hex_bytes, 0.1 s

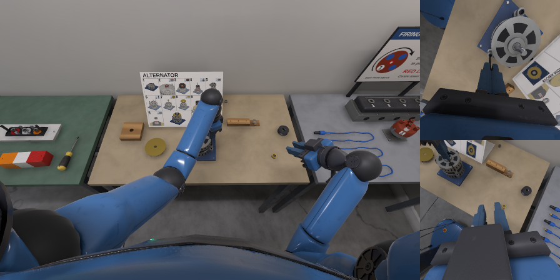R 296 582 336, -33 70 63, 79 -16 60, 20. L 7 710 479, 0 100 0, -42 0 91, 4. Base. Camera 888, 0 84 54, 100 0 0

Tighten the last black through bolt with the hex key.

800800800800800800C8A8037FE80C7FB7FF56CFF9800800800
